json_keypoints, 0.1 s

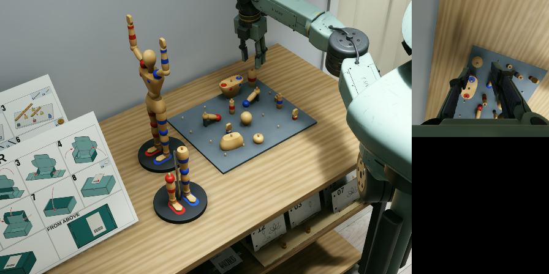R 896 -191 125, 2 -9 -100, -95 -31 1, 44. Base. Camera -206 700 1058, 63 -40 -66, -57 -82 -5
{"arm": {"points": [892.9, -179.7, 244.9, 926.1, -180.9, 125.2, 865.6, -200.9, 125.6]}, "base": [0.0, 0.0, 0.000]}

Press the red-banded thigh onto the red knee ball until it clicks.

{"arm": {"points": [902.4, -186.2, 229.7, 936.9, -188.3, 110.5, 876.3, -208.3, 110.4]}}
